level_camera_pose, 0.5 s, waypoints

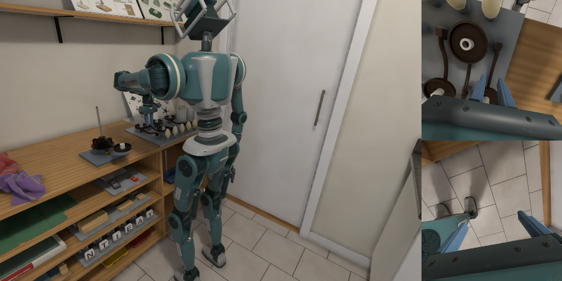R 159 939 1357, 0 100 0, 66 0 75, 110. L -377 520 1405, 1 100 0, -61 0 -80, 25. Base. Camera 1421, 2 41 91, 100 -5 0
R540735589500600500566500575110 L406630601501600500439500420025 B500500500

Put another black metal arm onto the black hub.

L409641599500600501440501420025
